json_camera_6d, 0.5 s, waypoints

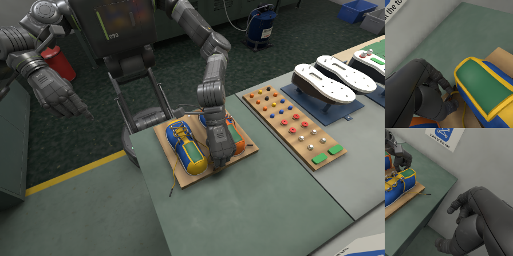R -297 -47 531, 31 58 75, 60 50 -63, 32, tips 15 14 125, 15 79 126, 6 43 74, -10 40 66, -21 39 59. L 72 109 621, 2 64 77, -27 -74 62, 3, tips 15 -33 124, 16 -60 125, 6 -43 73, -10 -41 63, -22 -40 57. Base. Camera 604, -4 -60 -80
{"right": {"position": [-0.297, -0.047, 0.531], "rotation": [0.736, -0.648, 0.195, 0.602, 0.495, -0.627], "gripper": 0.032, "thumb": [0.015, 0.014, 0.125], "index": [0.015, 0.079, 0.126], "middle": [0.006, 0.043, 0.074], "ring": [-0.010, 0.040, 0.066], "little": [-0.021, 0.039, 0.059]}, "left": {"position": [0.072, 0.109, 0.621], "rotation": [-0.962, 0.224, -0.160, -0.274, -0.737, 0.618], "gripper": 0.003, "thumb": [0.015, -0.033, 0.124], "index": [0.016, -0.060, 0.125], "middle": [0.006, -0.043, 0.073], "ring": [-0.010, -0.041, 0.063], "little": [-0.022, -0.040, 0.057]}, "base": [0.000, 0.000, 0.000]}

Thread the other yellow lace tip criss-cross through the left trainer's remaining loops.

{"right": {"position": [-0.296, -0.047, 0.531], "rotation": [0.739, -0.646, 0.191, 0.599, 0.500, -0.626], "gripper": 0.032, "thumb": [0.015, 0.014, 0.125], "index": [0.015, 0.079, 0.126], "middle": [0.006, 0.043, 0.074], "ring": [-0.010, 0.040, 0.066], "little": [-0.022, 0.039, 0.059]}, "left": {"position": [0.069, 0.063, 0.559], "rotation": [-0.965, 0.211, -0.154, -0.260, -0.735, 0.626], "gripper": 0.004, "thumb": [0.015, -0.033, 0.124], "index": [0.015, -0.060, 0.126], "middle": [0.006, -0.043, 0.073], "ring": [-0.010, -0.041, 0.066], "little": [-0.022, -0.039, 0.059]}, "base": [0.000, 0.001, 0.000]}
